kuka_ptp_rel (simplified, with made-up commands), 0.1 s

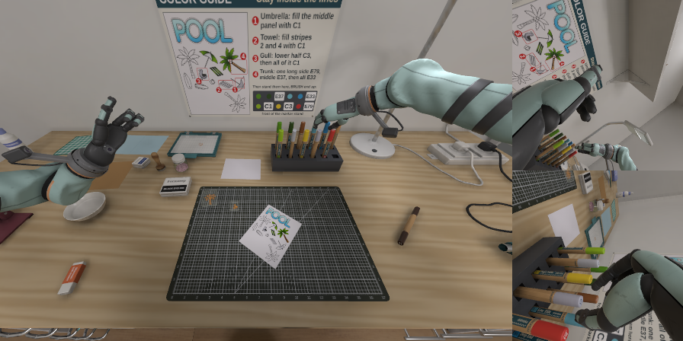R joints 111 70 -81 77 138 -50 -64, 729 -198 175, 59 1 -81, 5 100 6, 18, tips 12 18 105, 13 61 106, 6 37 62. L joints 117 91 -122 103 -88 -82 -25, 565 240 271, -23 -86 46, -97 18 -15, 0, tips 55 -80 67, 19 -57 83, 5 -59 87. Torso joints 89. Base. Head 0 23. Camera 276 1 431, 72 0 -69, 0 -100 0

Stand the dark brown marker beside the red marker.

R: PTP_REL {A1 0.07, A2 0.71, A3 -0.09, A4 1.83, A5 0.71, A6 -4.82, A7 -1.07}
R: GRIP(19.2)
